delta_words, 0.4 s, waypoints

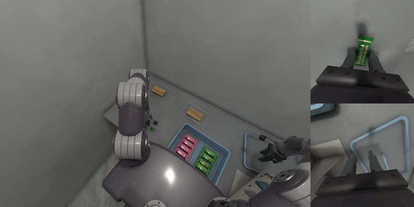R 630 800 164, 1 100 -1, 62 0 78, 38. L -72 915 416, 0 100 0, -67 0 -74, 39. Base. Camera 934, 0 83 56, 100 0 0

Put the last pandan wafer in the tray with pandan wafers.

R right 0 L right 8 up 77 near 5 tipaway 0 close 2 B500500500
